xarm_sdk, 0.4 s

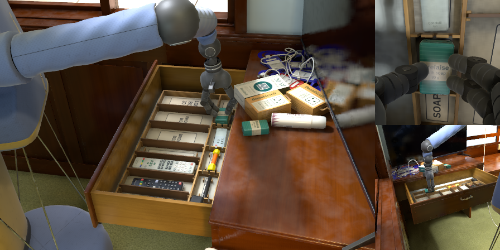R 785 78 751, 13 -4 -99, -92 37 -13, 24, tips 0 -23 177, 15 23 178, -15 23 178. Base. Camera 588 -1397 1823, 4 79 -61, 99 -9 -7
arm.set_servo_cartesian([784.7, 78.2, 750.7, -172.5, 0.6, -111.8])
arm.set_gripper_position(132)
arm.move_thumb(0.0, -23.0, 176.8)
arm.move_index(15.2, 22.8, 178.3)
arm.move_middle(-15.2, 23.3, 178.0)
base.move(0.0, 0.0, 0.0)

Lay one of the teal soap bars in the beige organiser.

arm.set_servo_cartesian([784.5, 78.5, 741.4, -172.2, 0.6, -111.8])
arm.set_gripper_position(51)
arm.move_thumb(0.0, -14.8, 174.0)
arm.move_index(15.2, 16.2, 176.5)
arm.move_middle(-15.2, 17.1, 176.3)
base.move(-0.2, 0.0, 0.0)
